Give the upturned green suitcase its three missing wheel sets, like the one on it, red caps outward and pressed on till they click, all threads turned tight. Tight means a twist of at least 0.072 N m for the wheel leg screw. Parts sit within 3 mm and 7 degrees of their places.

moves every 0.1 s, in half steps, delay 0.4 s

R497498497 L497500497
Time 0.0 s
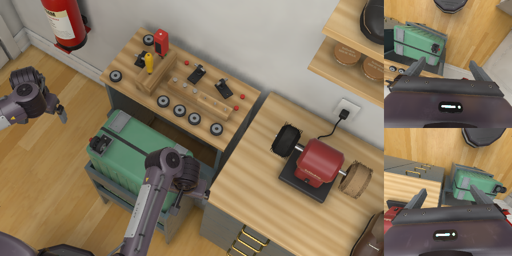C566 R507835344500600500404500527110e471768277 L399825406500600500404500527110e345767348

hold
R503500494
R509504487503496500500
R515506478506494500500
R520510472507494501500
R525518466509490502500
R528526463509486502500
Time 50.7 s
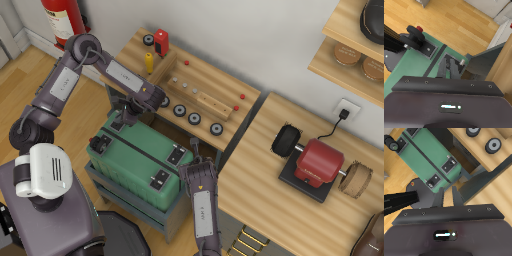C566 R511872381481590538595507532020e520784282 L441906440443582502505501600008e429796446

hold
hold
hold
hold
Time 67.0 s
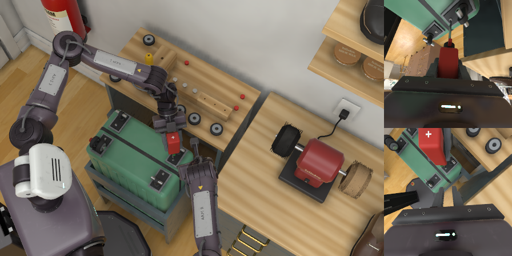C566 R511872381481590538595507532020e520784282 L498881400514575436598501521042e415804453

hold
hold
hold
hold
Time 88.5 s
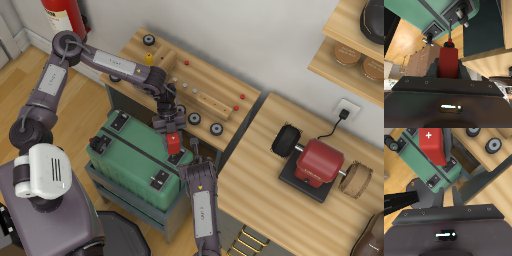C566 R511872380481590538595507532020e520784282 L498881400514575436598500522042e415803453

hold
hold
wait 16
L497504497
L497496497500504500500
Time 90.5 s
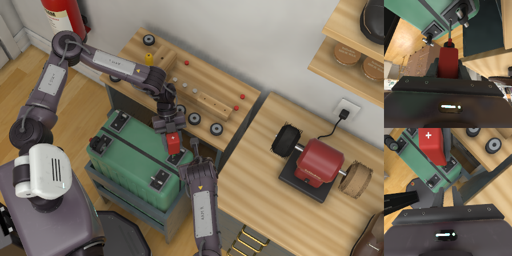C566 R511872380481590538595507532020e520784282 L498881400515575436597500523042e414804453

L497494497500500500500
L498492496500496500500
L498484496
L496472496
L493456493
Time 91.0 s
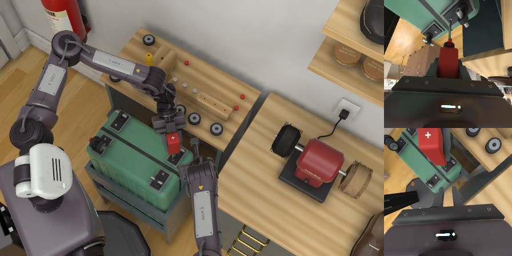C566 R511872381481590538595507532020e520784282 L498881400515575436597500523042e413804454

L487448488
L472446474500502500500
L456454459500504500500
L447474451500504500500e472496504
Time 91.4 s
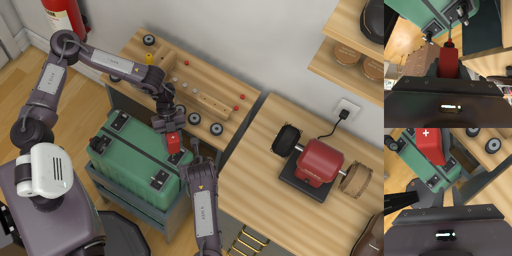C566 R511871381481590538595507532020e520784281 L498877400516575436597500525042e412802454

L451498453499504499500e476498502
L467526467e492510500
L482542484
L493540493
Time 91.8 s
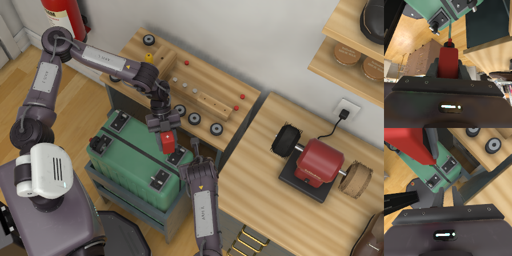C566 R511872381481590538595507532020e520784282 L491867393515576436597500523042e405800455

L497526497
L499510499
hold
hold
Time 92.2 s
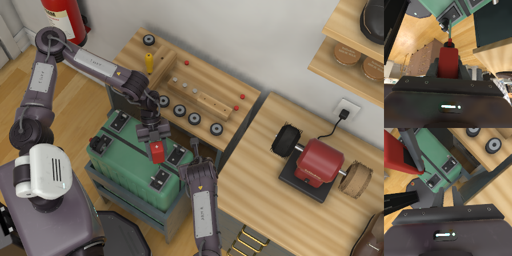C566 R511872381481590538595507532020e520784282 L485874388515575436598500522042e403803455

hold
L505500494501500501500
L511502491
L516504488
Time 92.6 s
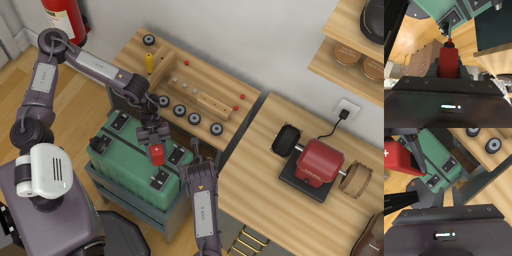C566 R511872381481590538595507532020e520784282 L485876388515575436598500522042e403804455

L516504488
L511504491
L504502496
L499502499
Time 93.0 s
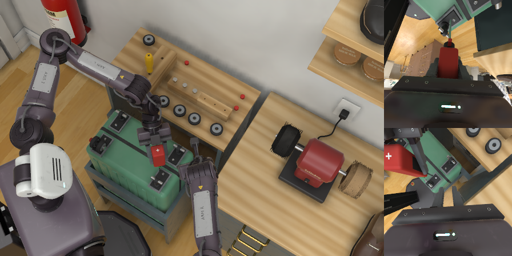C566 R511872381481590538595507532020e520784282 L486877387514576436598500522042e407804455

L497504500
L499506499
L499506499
L499506499
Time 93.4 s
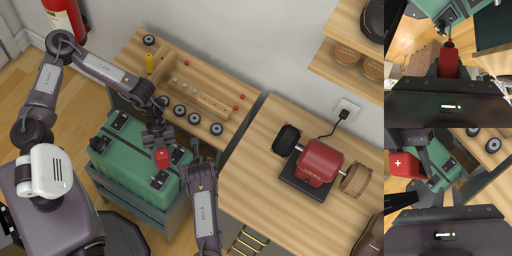C566 R511872381481590538595507532020e520784282 L489879385514576436598500522042e409804455

L499510499
hold
hold
hold
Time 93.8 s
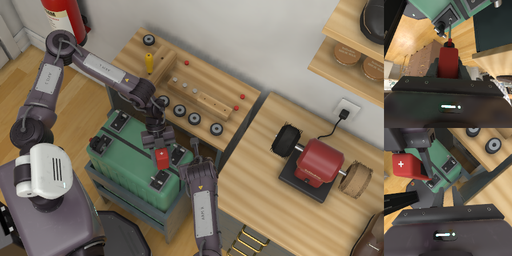C566 R511872381481590538595507532020e520784282 L489880385514575436598500522042e409805455

L497510497
hold
L497512497
hold
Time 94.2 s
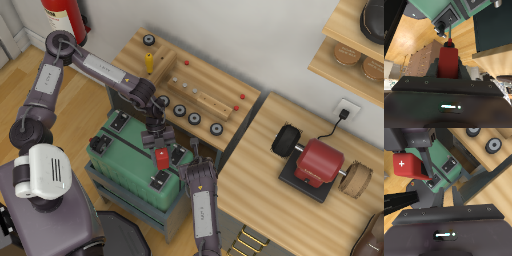C566 R511872380481590538595507532020e520784282 L489880385514575436598500522042e409805455

hold
hold
hold
hold
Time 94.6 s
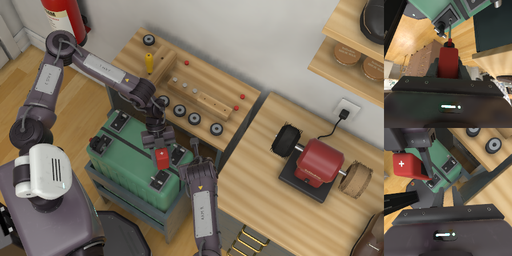C566 R511872380481590538595507532020e520784282 L489880385514575436598500522042e409805455

hold
hold
L497510497
hold
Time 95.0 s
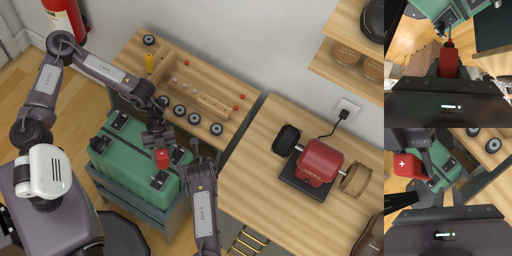C566 R511872380481590538595507532020e520784282 L489880385514575436598500522042e410805455

L497510497
hold
L497510497
hold
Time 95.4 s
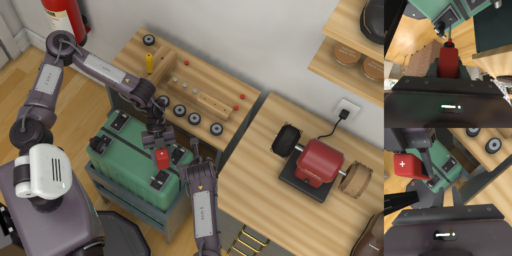C566 R511872380481590538595507532020e520784282 L489880385514575436598500522042e410805455

L497510497
hold
L497510497
hold
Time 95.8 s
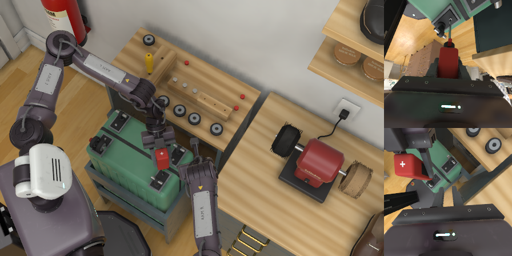C566 R511872380481590538595507532020e520784282 L489880385514575436598500522042e410805455

L497510497
hold
L497510497
hold
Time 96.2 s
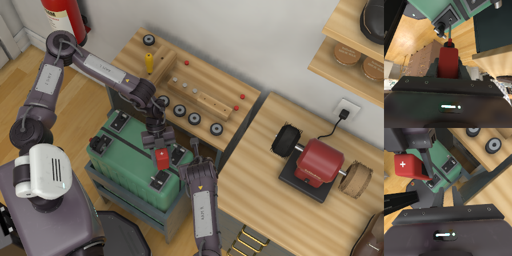C566 R511872380481590538595507532020e520784282 L489881385514575436598500522042e410805455

L497510497
hold
L497510497
hold
